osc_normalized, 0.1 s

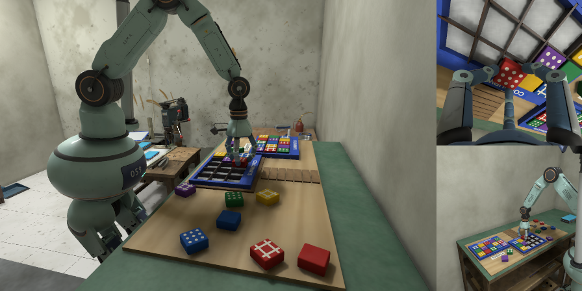R 434 95 58, 0 -1 -100, 1 100 -1, 47, tips 0 -28 146, 29 17 146, -29 16 146. Base. Camera 600 -721 366, -27 92 -29, 96 27 -5

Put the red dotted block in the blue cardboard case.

[-0.002, -0.001, -0.010, 0.000, 0.000, 0.000, 0.54, 0.000, 0.000, 0.000, 0.000, 0.000, 0.000, 0.000, 0.000, 0.000, 0.000, 0.000, 0.000]
